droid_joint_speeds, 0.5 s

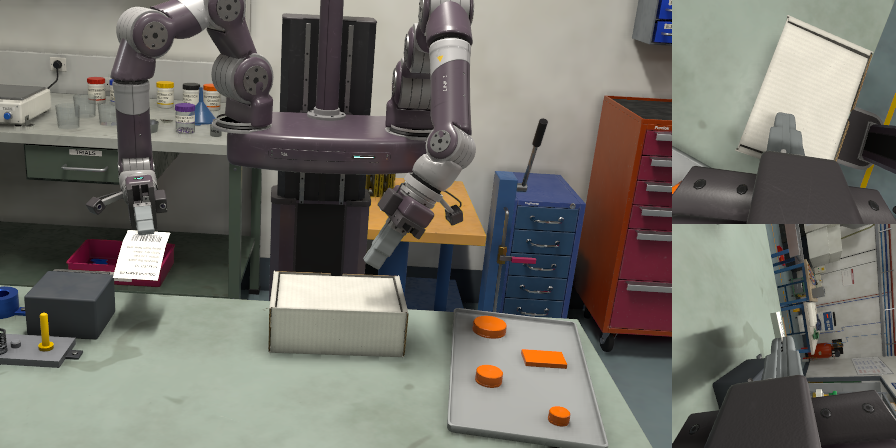R joints 56 23 73 86 -70 -77 -87, 407 -340 147, 94 24 -23, 24 -2 97, 0. L joints -2 55 -9 98 -130 -41 61, 533 59 158, 8 -51 -86, -99 -16 1, 0. Torso joints 803. Base. Camera 1756 -102 657, -94 7 -34, 6 100 5

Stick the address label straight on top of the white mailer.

[-0.96, -0.28, 0.27, 0.36, 0.96, -0.27, -0.21, 1.00, 0.00, 0.00, 0.00, 0.00, 0.00, 0.00, 0.00, 1.00, 0.000, 0.000, 0.000, 0.000]
